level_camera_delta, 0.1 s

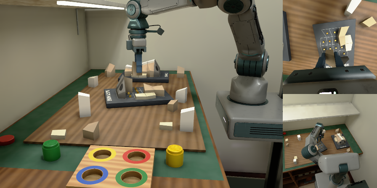R -13 211 1011, 0 100 0, 15 0 -99, 29. Base. Camera 334, 0 30 95, 100 0 0

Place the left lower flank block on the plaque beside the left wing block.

R499518499500500500471 B500500500
